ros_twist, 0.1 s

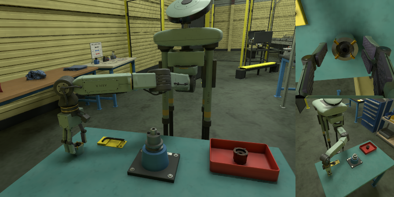R 736 -403 42, 0 0 -100, 98 -18 0, 66. Base. Camera 1308 62 451, -91 -25 -32, -24 97 -5

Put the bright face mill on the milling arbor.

twist: {linear: {x: 0.002, y: -0.001, z: -0.007}, angular: {x: 0.00, y: 0.00, z: 0.00}}
gripper: {position: 0.066}
cmd_vel: {linear: {x: 0.000, y: 0.000}, angular: {z: 0.00}}
